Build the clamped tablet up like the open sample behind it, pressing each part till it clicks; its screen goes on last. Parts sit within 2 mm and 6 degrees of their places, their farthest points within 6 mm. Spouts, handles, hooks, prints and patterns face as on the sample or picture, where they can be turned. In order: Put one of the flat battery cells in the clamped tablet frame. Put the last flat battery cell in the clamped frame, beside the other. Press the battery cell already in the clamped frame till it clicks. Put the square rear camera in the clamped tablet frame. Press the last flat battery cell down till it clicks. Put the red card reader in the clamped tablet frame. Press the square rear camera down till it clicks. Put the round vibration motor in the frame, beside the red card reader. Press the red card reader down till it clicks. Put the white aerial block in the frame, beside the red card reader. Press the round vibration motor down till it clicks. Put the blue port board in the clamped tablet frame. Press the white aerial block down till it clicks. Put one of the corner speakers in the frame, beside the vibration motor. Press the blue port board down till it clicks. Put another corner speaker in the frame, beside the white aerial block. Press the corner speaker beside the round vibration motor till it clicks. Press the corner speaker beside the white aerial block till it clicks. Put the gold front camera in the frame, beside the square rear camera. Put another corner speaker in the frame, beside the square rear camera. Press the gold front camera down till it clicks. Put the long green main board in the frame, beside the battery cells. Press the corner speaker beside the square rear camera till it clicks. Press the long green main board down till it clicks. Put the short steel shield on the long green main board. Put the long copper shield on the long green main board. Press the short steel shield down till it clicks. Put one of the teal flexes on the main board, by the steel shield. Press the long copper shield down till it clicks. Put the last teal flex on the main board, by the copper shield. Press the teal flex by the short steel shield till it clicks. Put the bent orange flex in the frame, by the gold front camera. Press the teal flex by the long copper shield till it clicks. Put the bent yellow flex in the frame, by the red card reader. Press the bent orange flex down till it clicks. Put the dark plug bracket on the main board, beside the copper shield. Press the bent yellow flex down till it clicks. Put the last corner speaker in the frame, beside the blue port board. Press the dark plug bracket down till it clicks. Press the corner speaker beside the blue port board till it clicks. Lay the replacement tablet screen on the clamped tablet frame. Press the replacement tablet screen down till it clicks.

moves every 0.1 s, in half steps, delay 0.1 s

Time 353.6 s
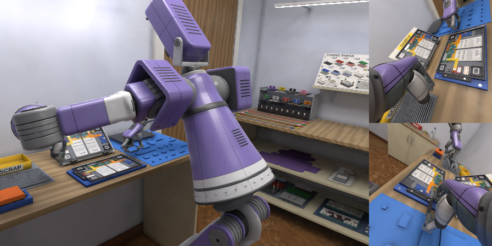C515 R441622551507600494430500429027t516518606i516577608m506543571r490540563e523552593 L385612489500600500505500400000t521456580i517452625m507457574r490460566e417550401

R418496423500502503500e411502461
R416496422e410502454
R420500426500502500500e416506449
R428510435e428514446
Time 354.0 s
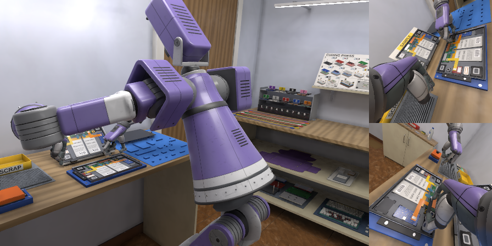C515 R424621535506600494429500429027t516518606i516577608m506543571r490540563e504552585 L385612489500600500505500400000t521456580i517452625m507457574r490460566e417550401

R445518447e445516453
R465524467
R484520485
R495510497
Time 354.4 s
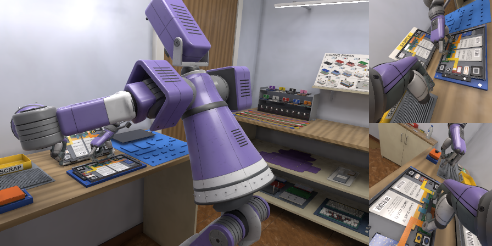C515 R414625526507600494429501429027t516518606i516577608m506543571r490540563e492555575 L385612489500600500505500400000t521456580i517452625m507457574r490460566e417550401

hold
hold
R500500500
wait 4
R503500500
hold
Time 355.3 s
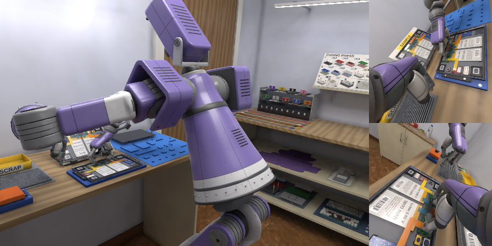C515 R414626526506600494429500430027t516518606i516577608m506543570r490540563e491556574 L385612489500600500505500400000t521456580i517452625m507457574r490460566e417550401

hold
hold
R500504500
R500506500501502501500
R500508500
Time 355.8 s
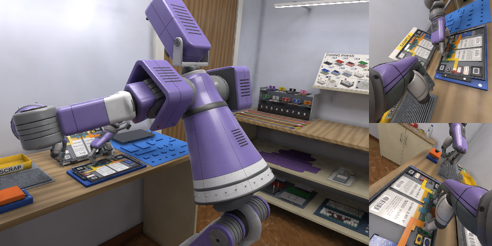C515 R414626526506600494429500430027t516518606i516577608m506543570r490540563e492556575 L385612489500600500505500400000t521456580i517452625m507457574r490460566e417550401

hold
R500504500
R500502500
Ri500499500
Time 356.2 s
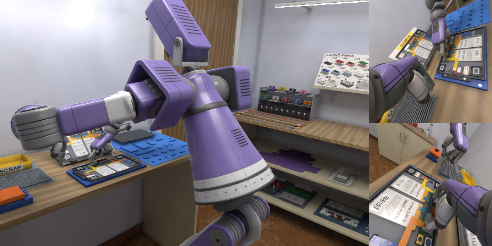C515 R414627526506600494428500430027t516518606i516577608m506543571r490540563e492556575 L385612489500600500505500400000t521456580i517452625m507457574r490460566e417550401

R500500500t500499500i500501500
R500498500i500502500
Rt500497502i500503502
Rm500500501
Rm500500502r500500502
R500498500m500500503
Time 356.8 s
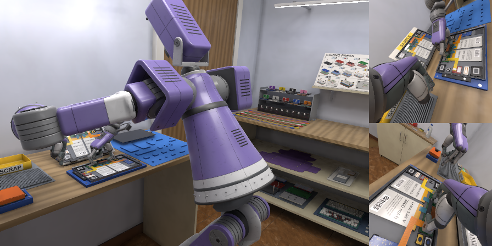C515 R414627526506600494428500430031t516515608i516580610m506543571r490540563e492556575 L385612489500600500505500400000t521456580i517452625m507457574r490460566e417550401

R500488500i500499499r500500502
R500476500
R500462500t499499500r500500501
R500454500m500500501
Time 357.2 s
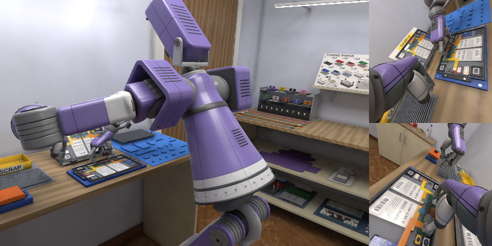C515 R414624526506600494428500430031t516515608i516579609m506543573r490540565e492555575 L385612489500600500505500400000t521456580i517452625m507457574r490460566e417550401

R500458500e502472509
R500472500e503480506
R500484500e504488504
Re501494501 L500500500
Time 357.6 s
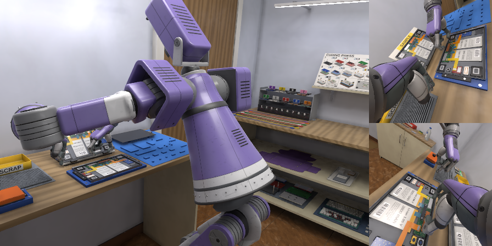C515 R414616526505600494428500430032t515514608i516579609m506543574r490540566e492550577 L385612489500600500505500400000t521456580i517452625m507457574r490460566e417550401

hold
hold
hold
B506495500
B515487500
